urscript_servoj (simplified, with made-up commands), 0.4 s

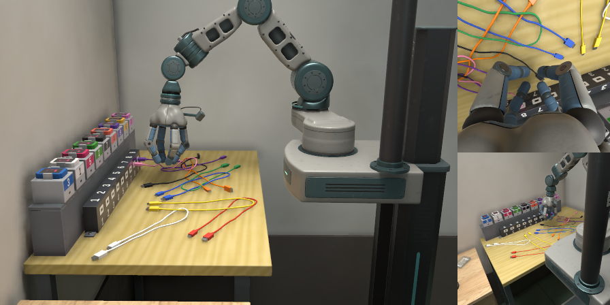R joints 79 -81 32 101 -13 41 -19, 515 -85 81, 9 17 -98, 86 49 16, 27, tips 0 -23 157, 23 0 157, 0 23 157, -23 0 157. Torso joints 591. Base. Camera 267 1257 479, 5 -96 -27, -100 -5 0
servoj([1.3800, -1.4190, 0.5587, 1.7642, -0.2267, 0.7103, -0.3341])
rq_move(211)
set_thumb([0.000, -0.023, 0.157])
set_index([0.023, 0.000, 0.157])
set_middle([0.000, 0.023, 0.157])
set_ring([-0.023, 0.000, 0.157])
set_torso([0.591])
set_base([0.000, 0.000, 0.0000])

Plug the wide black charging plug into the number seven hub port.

servoj([1.4069, -1.4090, 0.5353, 1.8228, -0.2747, 0.6011, -0.0652])
set_index([0.024, 0.000, 0.157])
set_base([0.000, 0.000, 0.0002])
